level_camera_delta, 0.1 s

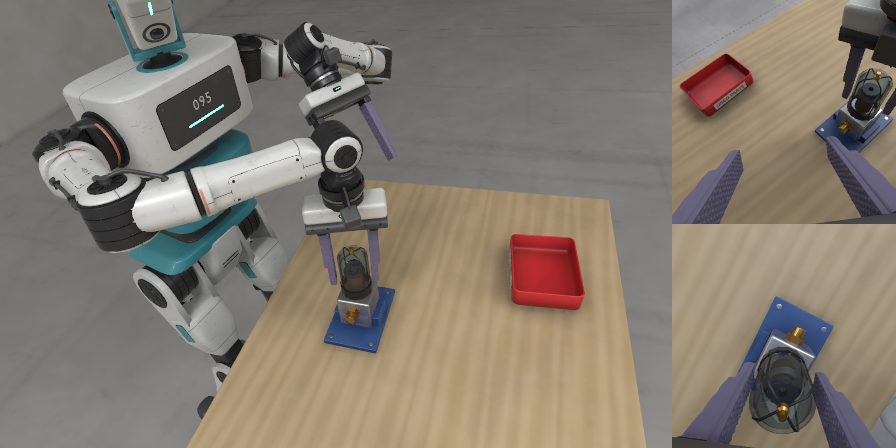R -45 595 584, -1 100 0, -100 -1 0, 63. L 4 491 773, 39 77 -51, -79 0 -61, 90. Base. Camera 713, -8 63 77, 99 13 0

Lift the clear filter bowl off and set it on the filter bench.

R500500500500501500477 B500500500
